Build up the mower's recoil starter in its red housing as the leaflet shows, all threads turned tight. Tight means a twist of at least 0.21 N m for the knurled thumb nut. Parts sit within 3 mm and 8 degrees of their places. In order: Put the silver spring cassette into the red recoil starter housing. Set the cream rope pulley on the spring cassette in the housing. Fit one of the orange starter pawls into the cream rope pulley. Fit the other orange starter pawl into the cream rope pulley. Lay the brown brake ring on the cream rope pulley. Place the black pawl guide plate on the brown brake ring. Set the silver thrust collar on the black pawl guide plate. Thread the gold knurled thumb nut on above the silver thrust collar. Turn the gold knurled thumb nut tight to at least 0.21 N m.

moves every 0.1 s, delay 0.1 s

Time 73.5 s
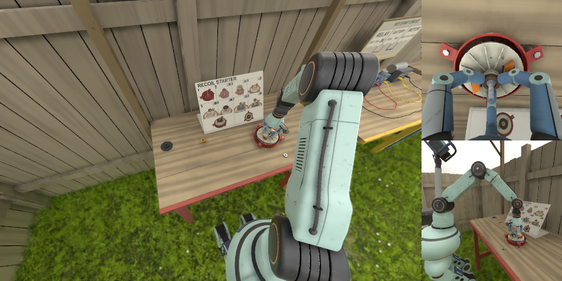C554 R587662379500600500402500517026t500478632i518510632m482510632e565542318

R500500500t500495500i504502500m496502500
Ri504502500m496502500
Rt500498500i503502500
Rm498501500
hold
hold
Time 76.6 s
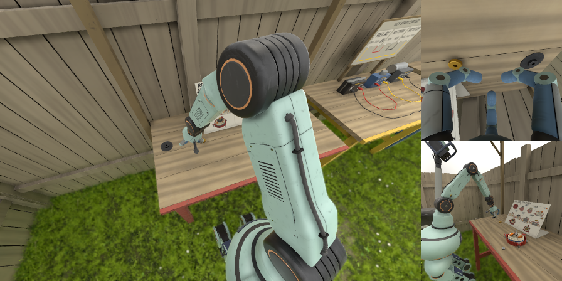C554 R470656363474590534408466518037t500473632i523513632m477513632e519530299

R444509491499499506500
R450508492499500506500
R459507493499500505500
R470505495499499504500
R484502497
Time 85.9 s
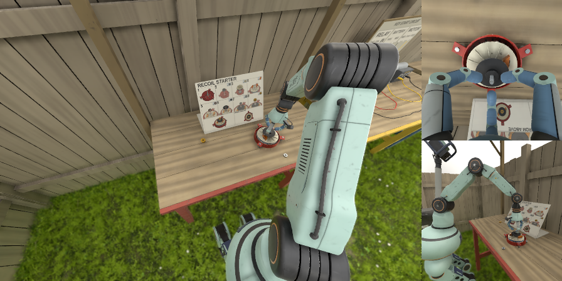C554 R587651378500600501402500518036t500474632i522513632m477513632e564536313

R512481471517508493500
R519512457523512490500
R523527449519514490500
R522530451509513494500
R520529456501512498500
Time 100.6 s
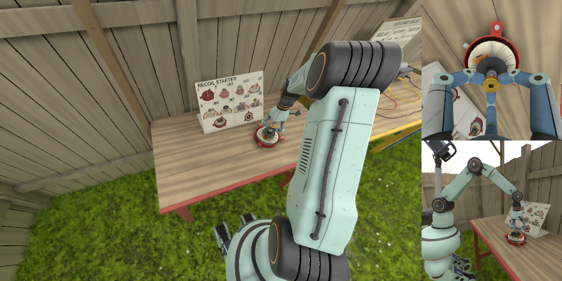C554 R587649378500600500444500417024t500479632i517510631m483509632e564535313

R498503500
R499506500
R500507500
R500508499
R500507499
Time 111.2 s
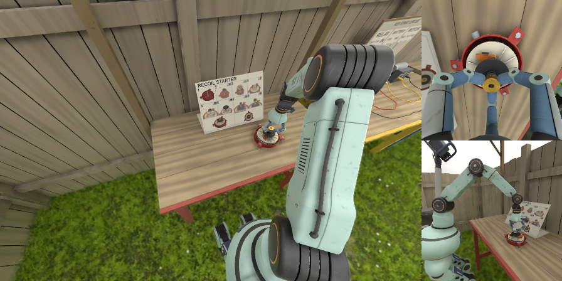C554 R587654379500600500487500401024t500479631i518510632m483510632e564537315

hold
Rt500503499i495498498m505497497
R500500500500498500500t500501499i498499499m502499499
R500500500500493500500t500499500i501501500m499500500
R500500500500473500500t500497500i503502500m497501500
R500500500500452499500t500496500i503502500m497502500
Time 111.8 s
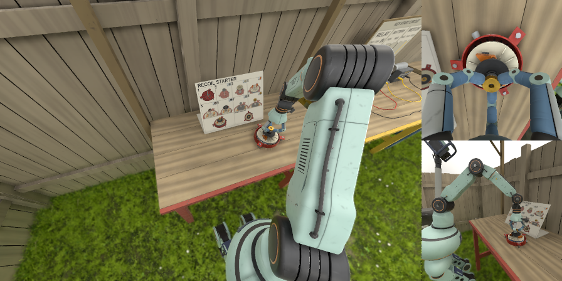C554 R587654379500600500491500400026t500478631i518510632m482511633e564537314

R500500500500442499500
R500500500500441499500t500499500i502501500m498502500
R500500500500440500500
R500500500500441500500t500500501
R500500500500441499500m499500500
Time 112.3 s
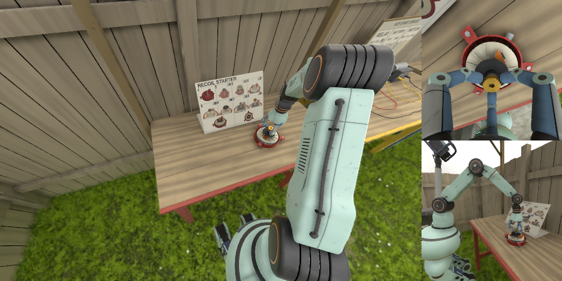C554 R587654379500600500580500440034t500475631i522512632m478513633e564537315

R500500500500441499500
R500500500500440499500
R500500500500440499500
R500500500500440500500
R500500500500440500500
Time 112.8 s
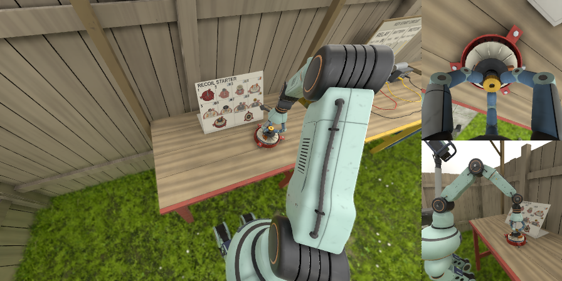C554 R587654379500600500589499545035t500474632i522512632m478513633e564537314

R500500500500441499500
R500500500500441499500
R500500500500441499500
R500500500500441499500
R500500500500441499500
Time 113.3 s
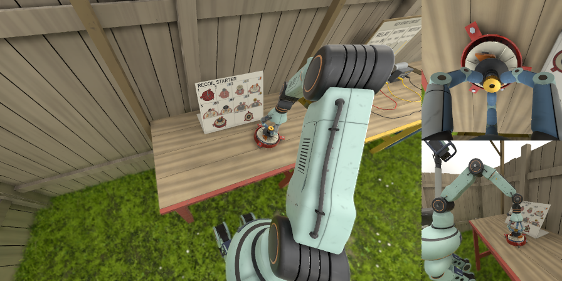C554 R587654379500600500498500600035t500474632i522512632m478513633e564537314

R500500500500440500500
R500500500500440500500
R500500500500440499500
R500500500500441499500
R500500500500441499500
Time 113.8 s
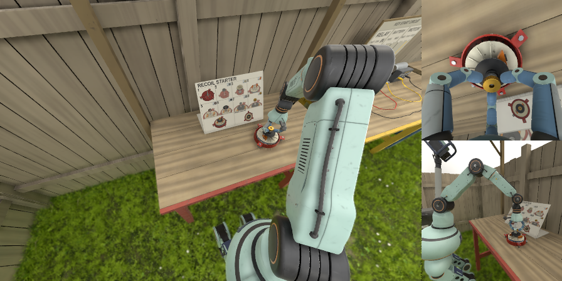C554 R587654379500600500409500542035t500474632i522512632m478513633e564537315

R500500500500441499500
R500500501500441499500
R500500501500440499500
R500500500500444500500
R500500500501466500500
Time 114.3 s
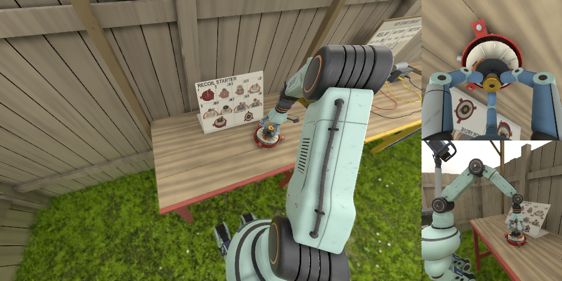C554 R587654379500600500423500437035t500474632i522512632m478513633e564538315

R500500500501487500500
hold
hold
R500500500500501500500t500505500i496498501m504497500
R500500500500502500500
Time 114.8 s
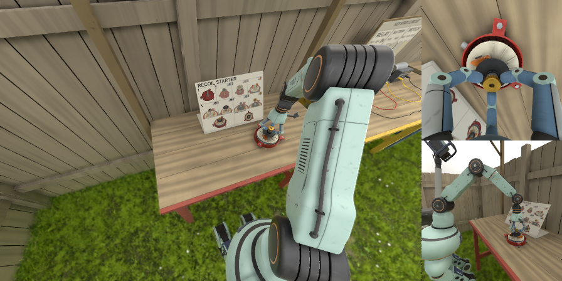C554 R587654379500600500446500416035t500474632i522512632m478513633e564537315

Rt500504500i496498500m504498500
R500500500500502500500t500503500i495497500m505498500
R500500500500508500500t500498500i499500500m501500500
R500500500500516500500t500500499i497498498m503498498
R500500500499533500500t500503498i494497496m505496496
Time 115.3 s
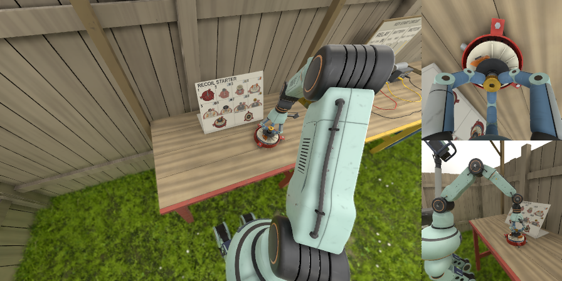C554 R587654379500600501440500420026t500479633i519510634m482511633e564537314

R500500500499549501500t500505497i492496495m507495495
R500500500500557501500
R500500500500559500500m507496496
R500500500500559500500
R500500500500558501500
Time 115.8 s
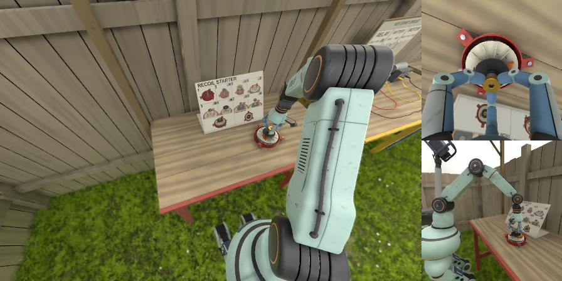C554 R587654379500600500400500494025t500479632i518509632m482510632e564538315

R500500500500559501500
R500500500500559501500
R500499500500558501500
R500499500500559501500
R500500500500559501500
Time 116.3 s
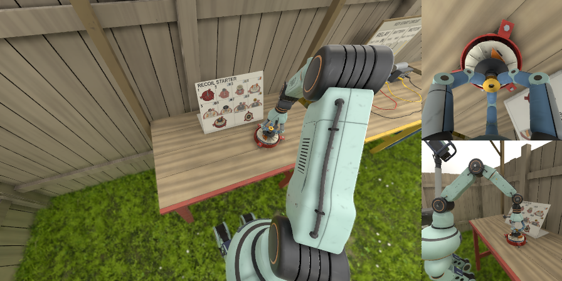C554 R587654379500600500449500586025t500479632i518509632m483510632e564538315

R500500500500558501500
R500500500500558501500
R500500500500559501500
R500499499500559501500
R500499499500559501500
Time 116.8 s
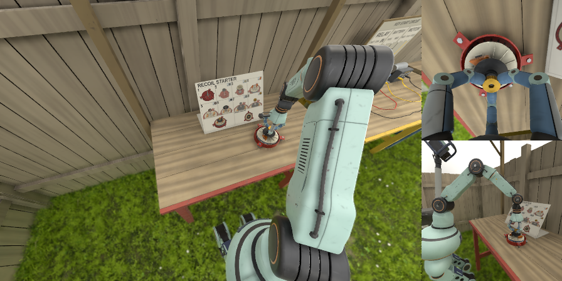C554 R587654379500600500553500585025t500479632i518509632m483510632e564538315

R500500500499559501500
R500500500499558500500
R500500500500558500500
R499499500501559500500
R499499500500558501500
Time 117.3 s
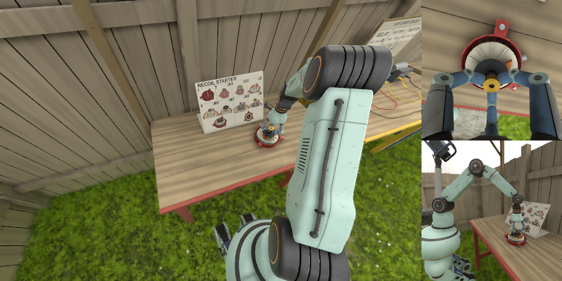C554 R587654379500600500600500491024t500479632i518509632m483510632e564538315

R500500500500558501500
R500500500500558501500
R500499500500559500500
R500500500500559500500i492498496
R500500500500555501500
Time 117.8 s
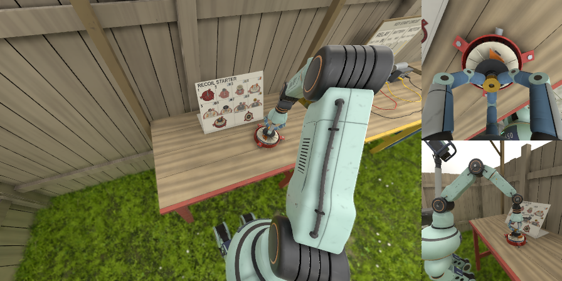C554 R587654379500600500538500408025t500479632i518509632m483510632e564538315

R500500500500535501500
R500500500500512500500
Rt500503499i494498497m506497497
Rt500502499i495499497m504498497
Rt500501499i496499498m503498498
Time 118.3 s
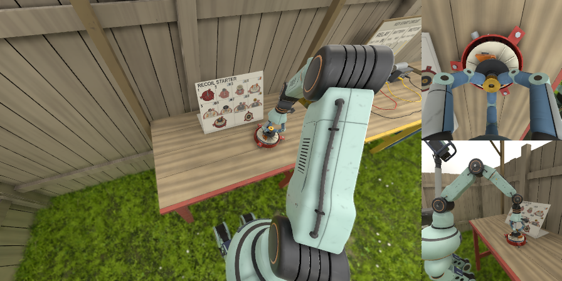C554 R587654379500600500487500401025t500479632i518510632m482510632e564538315

R500500500500499500500i499500499m501499499
R500500500500493500500t500499500i501500500m499500500
R500500500500473500500t500497500i503501500m498501500
R500500500500452499500t500496500i503502500m497502500
R500500500500442499500
R499500500500440499500i502502500
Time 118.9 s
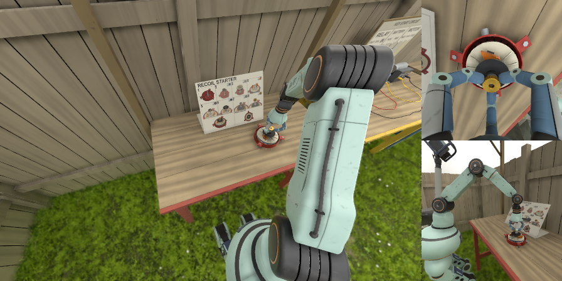C554 R587654379500600500525500403031t500476632i520511633m480511632e564538315

R500500500500441499500m499501500
R500500500500440499500t500500501m499501500
R500500500500441500500t500500501
R500500500500441500500
R500500500500441499500
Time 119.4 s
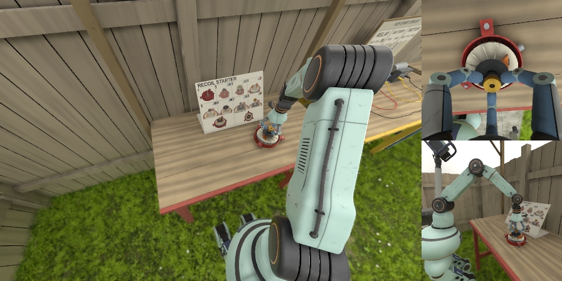C554 R587654379500600500598500480035t500474632i522513633m478513632e564538315

R500500500500440499500
R500500500500441500500
R501500500500440500500
R500500500500441499500
R500500500500440499500
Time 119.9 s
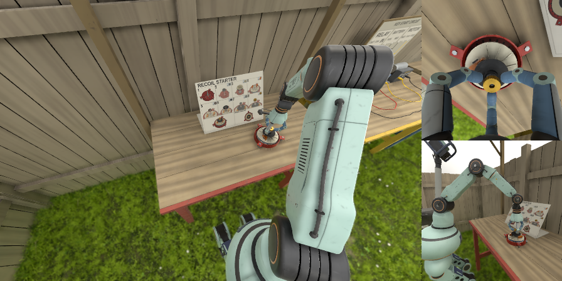C554 R587654379500600500561500579035t500474633i522513633m478513632e564538315

R500500500500440499500
R500500500500440499500
R500500500500440499500
R500500500500441500500
R500500500500441500500
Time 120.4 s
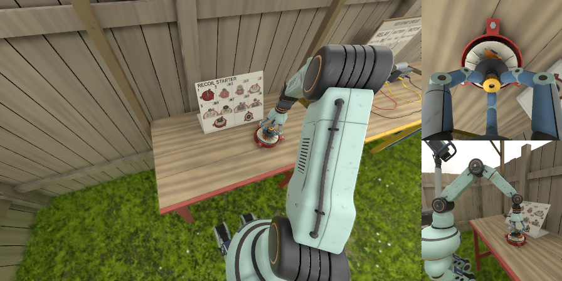C554 R587654379500600500455500589035t500474633i522513633m478513632e564538315

R500500500500441499500
R500500500500441499500
R500500500500440499500
R500500500500441499500
R500500500500440499500
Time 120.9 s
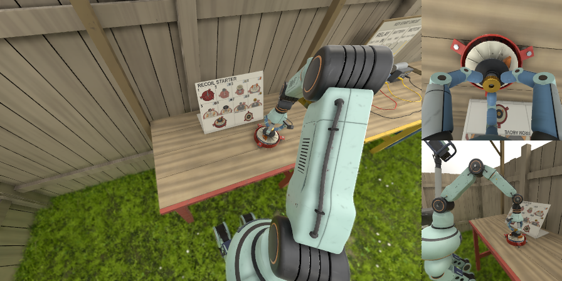C554 R587654379500600500400500500035t500474633i522513633m478513632e564538315

R500500500500439500500
R500500500500444500500
R500500500501466500500
hold
R500500500500498500500
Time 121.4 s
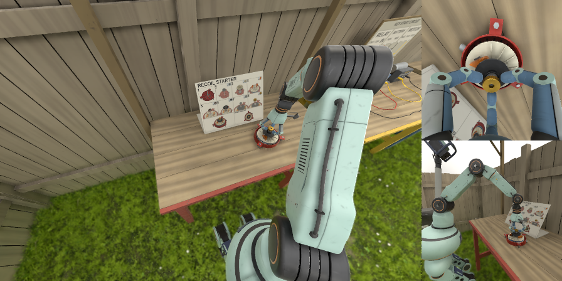C554 R587654379500600500444500417035t500474633i522513633m478513632e564538315

R500500500
Rt500505500i496497500m504498500
R500500500500501500500
Rt500505500i496497500m504498500
R500500500500501500500t500499500i495498500m504497500
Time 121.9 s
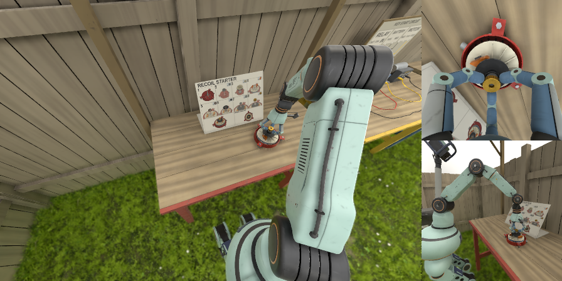C554 R587654379500600500445500417029t500478633i520511633m480512632e564538315

R500500500500503500500i499500500m504497500
R500500500500508500500t500500499i498499499m501499499
R500500500500516500500t500504498i495497497m504498497
R500500500500533500500i494497496
R500500500500550500500m504497497
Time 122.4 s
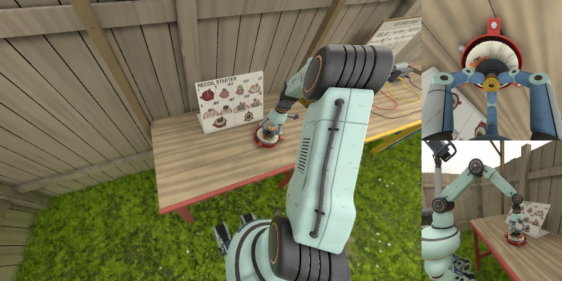C554 R587654379500600500434500425026t500478632i518510633m482511633e564538315

R500500500500557501500m505497497
R500500500500558501500t500503498i494498497m505496497
R500500500500558501500t500504498i493497496m506496496
R500500500500557501500t500504498
R500499500499558501500
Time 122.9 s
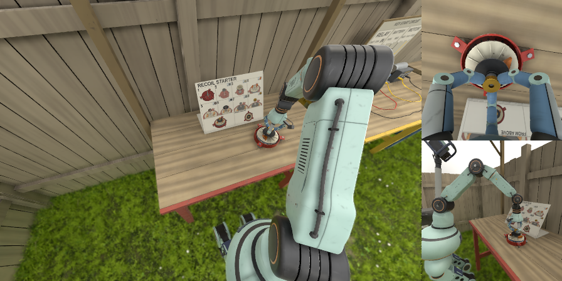C554 R587654379500600500401500516025t500479632i517509632m483510632e564537315

R500500500499559501500
R500500500500559501500
R500499500500558500500
R500499500500559500500
R500500500500558501500
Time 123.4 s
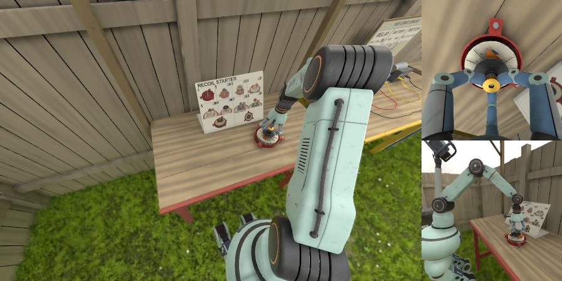C554 R587654379500600500469500595024t500479632i517509632m483511632e564538315

R500499499500558501500
R500499499500559501500
R500500500500558501500
R500500500500559500500
R500499499500559500500
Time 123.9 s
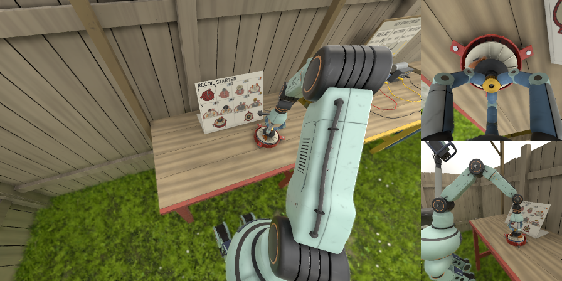C554 R587654379500600500570500572024t500479632i517509632m483511632e564538315

R500499500501559501500
R500500500501559501500i492498496m506495497
R500499499500559500500
R499499500499558500500
R499500500500558501500
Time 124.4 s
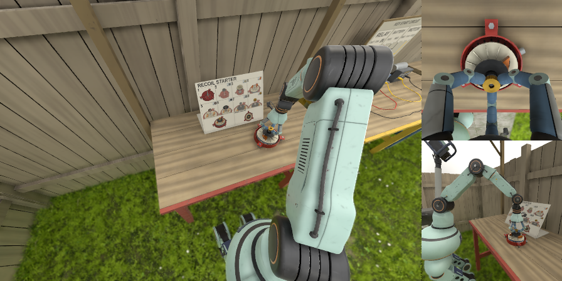C554 R587654379500600500595500469024t500479632i517510632m483510632e564538315

R500500500500559501500
R500500500500559501500
R499500500500559500500
R499499500500555500500
R500500500500533500500
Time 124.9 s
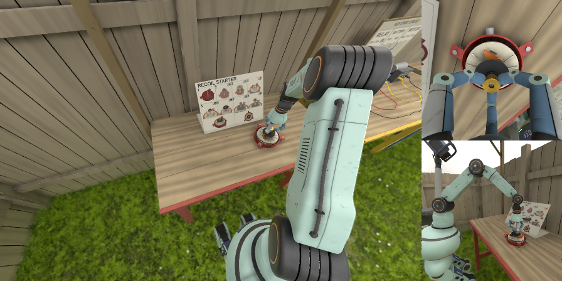C554 R587654379500600500516500401024t500479632i517510632m483510632e564538315

R500500500500513500500
Rt500503498i494497496m505497497
Rt500502498i495498497m504498497
R500500500500499500500t500502499i496499498m503498498
R500499500500498500500t500501500i499500500m501499500
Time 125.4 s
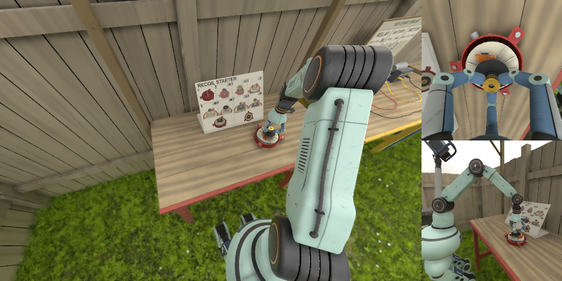C554 R587654379500600500486500401025t500479632i517510632m482510632e564538315

R499499500500493500500t500499500i501501500m499500500
R499500500500474500500t500497500i503501500m498501500
R500500500500455499500t500496500i504502500m497502500
R501500500500446499500m497502500
R500500500500445500500
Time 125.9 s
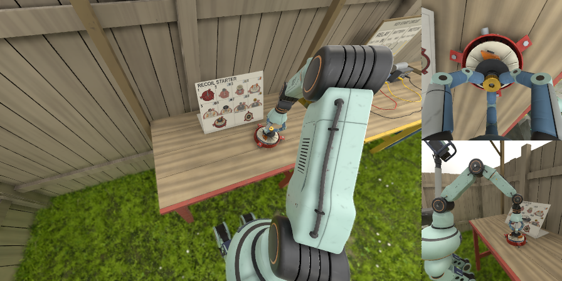C554 R587654379500600500524500403031t500476632i520512633m480511633e564538315

R500500500500444500500
R500500500500445499500m499501500
R500500500501443499500
R500500500500443500500
R500500500500444500500
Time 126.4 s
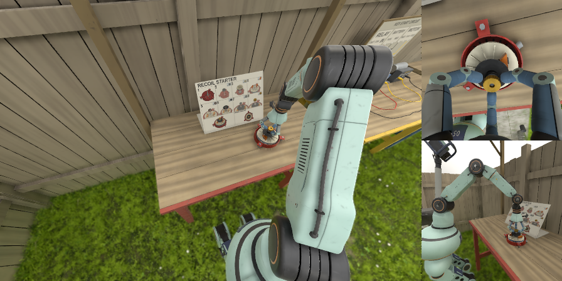C554 R587654379500600500596500472035t500474632i522513633m478513633e564538315

R500501500500445499500
R500500500500445499500
R500500500500445499500
R500500500500444500500
R500500500500444500500
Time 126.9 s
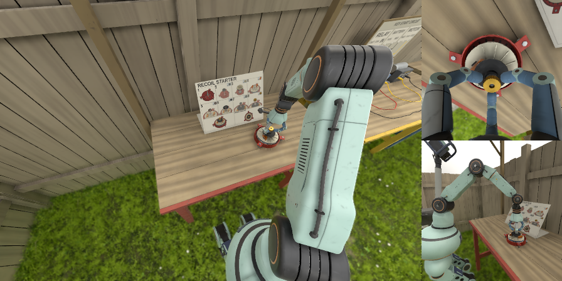C554 R587654379500600500573500569035t500474632i522513633m478513633e564538315

R500500500500445499500
R500500500500445499500
R500500500500444499500
R500500500500444499500
R500500500500444499500
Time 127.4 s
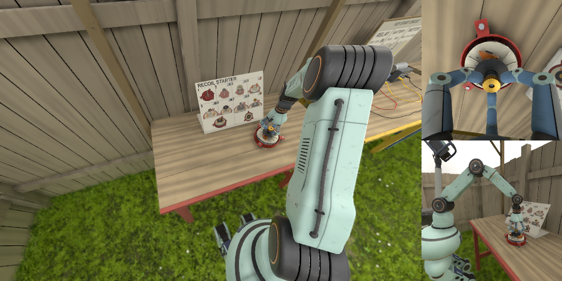C554 R587654379500600500477500597035t500474632i522513633m478513633e564538315

R500500500500444500500
R500500500500444500500
R500500500500445499500
R500500500500445499500
R500500500500448499500
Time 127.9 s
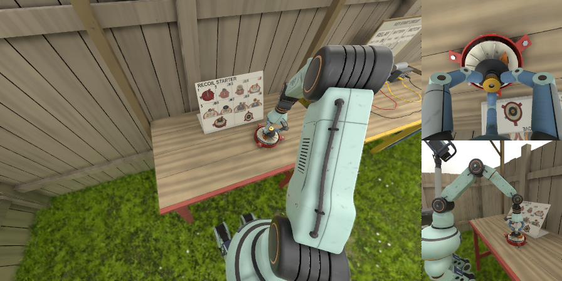C554 R587654379500600500404500528035t500474632i522513633m478513633e564538315

R500500500500468499500
R500500500500488500500
hold
hold
R500500500500501500500t500505500i495497499m504497500
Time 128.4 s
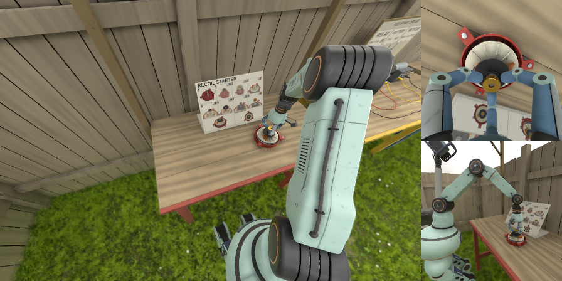C554 R587654379500600500402500478035t500474632i522513633m478513633e564538315

R500500500500502500500
Rt500505500m504497500
R500500500500502500500t500498500i500499500m505498500
R500500500500508500500t500501499i497498498m504498498
R500500500500516500500t500506496i490494494m510494493
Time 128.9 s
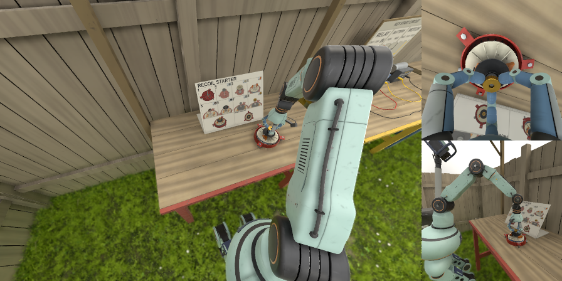C554 R587654379500600500402500481027t500478633i519511633m481511633e564538315

R500500500500531500500t500509495i487493492m512493491
R500500500500545500500
R501499500500552501500i487494492m512493492
R501499500500554501500t500509495i486494491m513491491
R500499500500554501500t500510494i484493489m514490489
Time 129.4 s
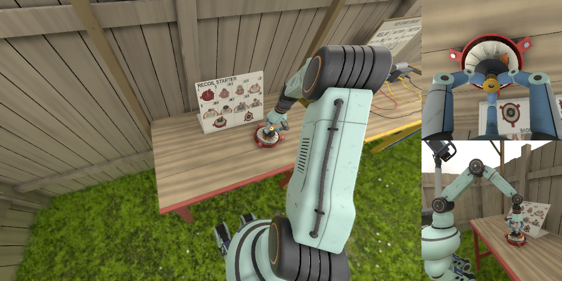C554 R587655379500600500410500543024t500479631i517509632m483511632e564538315

R500499500500554501500t500510494i483492488m515490488
R500499499500554501500m515490489
R500499499500553500500i484492489
R500499499500553500500
R500499499500553501500
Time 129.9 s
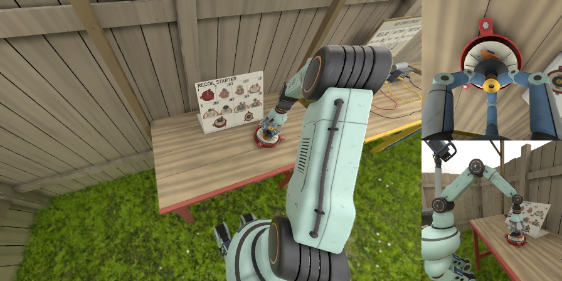C554 R587655379500600500488500599023t500480631i517509631m483510632e564538315

R500499499500553501500
R500499499500554501500
R500499499500554501500i482494488
R499499499500554500500
R499499500500554500500
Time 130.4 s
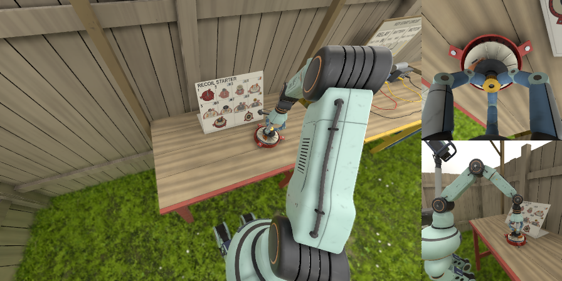C554 R587655379500600500577500564023t500480631i517508631m484511631e564538315

R499499500500554501500
R500499500500554501500
R500499500500552500500m513488489
R499499500500543500500
R499499500500530500500i481497488
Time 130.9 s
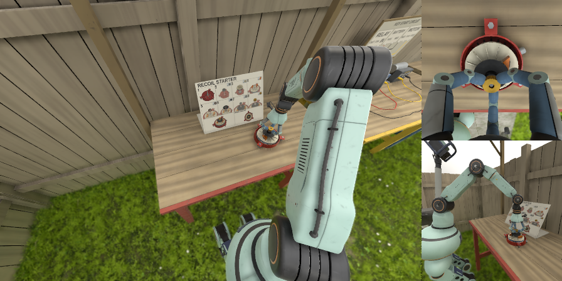C554 R587655379500600500595500470023t500480631i518506631m486513631e564538315

R500499500500517500500i480498488m510484490
hold
hold
Ri481501489m510482489
R499499499500503500500
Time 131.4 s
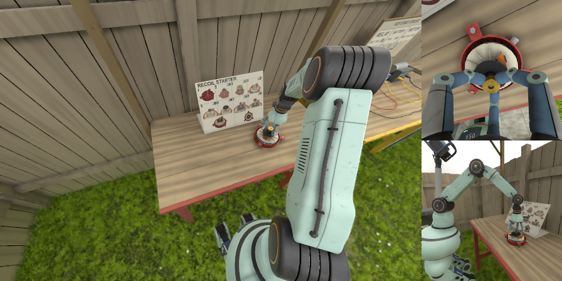C554 R587655379500600500583500445022t500480631i517505631m486514632e564538315

R499499499500516500500m509481489
R499499499501528500500
R498499499501522500500t500510494i481502489m508480489
hold
Ri481504490m508478489
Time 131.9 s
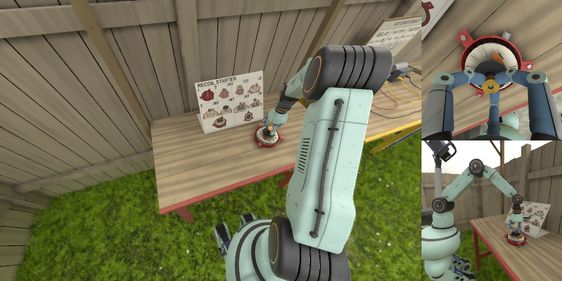C554 R587655379500600500565500424022t500480631i517505631m486515631e564538315

hold
Rt500508495i487498492m508484491
Rt500503498i498496498m503495498
Rt500499500i502498500m499501500
Rt500498500i504499500m497502500
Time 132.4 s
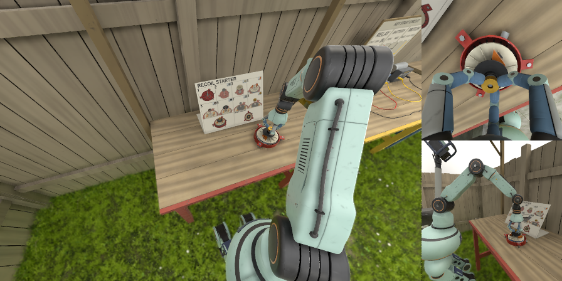C554 R587655379500600501564500423023t500479631i514510631m487514632e564538315

Rt500496500i505499500m494502500
Rt500491500i510502500m489502500
Rt500494501i510504501m490500501
Ri507505501m493499501
R500498499i501503501m497498501
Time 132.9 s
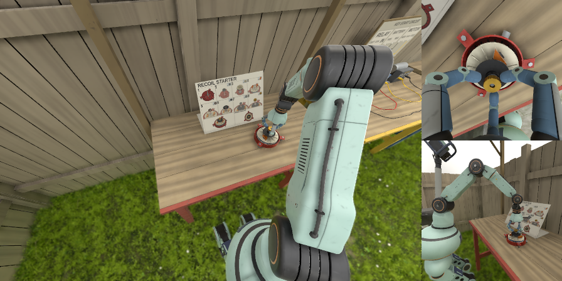C554 R587654379500600501564500423041t500471632i525512632m477517632e564538315

R500488499
R500474499501500500500
R499460494508500497500
R497451488516500494500
R496452484521500492500
